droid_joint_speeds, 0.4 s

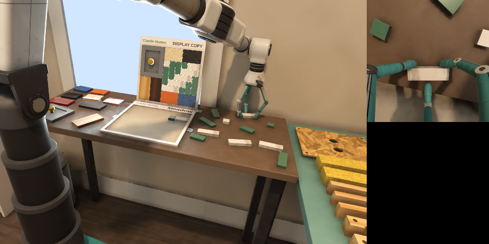R joints 68 28 -77 24 80 -73 -84, 683 -482 14, -1 0 -100, 19 98 0, 53, tips 0 -33 200, 28 16 199, -28 17 199. Torso joints 459. Base. Camera -345 -524 477, 84 28 -47, 34 -94 5

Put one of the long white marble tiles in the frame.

[0.01, 0.08, -0.10, 0.15, 0.08, 0.01, 0.08, 0.70, 0.000, 0.004, 0.000, -0.003, 0.000, 0.000, 0.003, -0.003, 0.000, -0.006, 0.000, 0.000, 0.000]
